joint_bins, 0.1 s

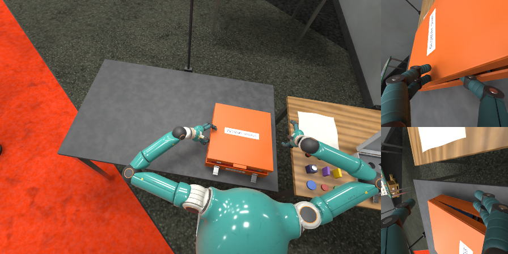R joints 123 87 -65 133 75 -86 -104, 526 -209 162, 64 -1 -77, -77 0 -64, 115, tips 0 -67 145, 12 66 147, -12 65 146. L joints 20 86 24 130 -69 48 -165, 458 209 110, 41 -73 -55, -73 10 -68, 52, tips 0 36 146, 12 -33 147, -12 -34 147. Torso joints 316. Base. Camera -53 285 1124, 46 5 -89, 19 -98 5

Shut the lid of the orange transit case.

128 128 128 128 128 128 128 232 128 128 128 128 128 128 128 128 128 127 127 128 128 128 128 128 98 128 128 128 128 128 128 128 128 127 128 128 128 128
